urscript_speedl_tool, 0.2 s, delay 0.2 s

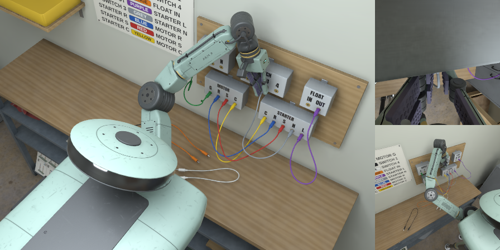R 231 1003 983, 33 94 -12, 78 -35 -52, 11. Base. Camera 1410, -1 77 64, 100 1 0

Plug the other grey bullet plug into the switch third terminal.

speedl(in_tool([-0.011, 0.000, 0.000, 0.00, 0.00, 0.00]), a=5)
rq_move(255)
set_base([0.000, 0.000, 0.00])
